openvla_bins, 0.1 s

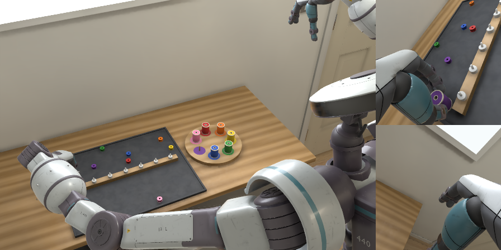R 433 -365 1591, -1 76 64, -36 -60 71, 119, tips 21 -14 152, 30 130 154, 6 130 155. L -468 208 1645, -1 77 63, -24 61 -75, 23, tips 22 -37 152, 34 -80 154, 9 -82 154. Camera 1272, 1 -77 -64

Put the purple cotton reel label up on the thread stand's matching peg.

128 128 128 128 128 128 255 128 128 128 128 128 128 128 128 128 129 121 123 129 129 129 18 128 131 130 128 127 129 128 127 129
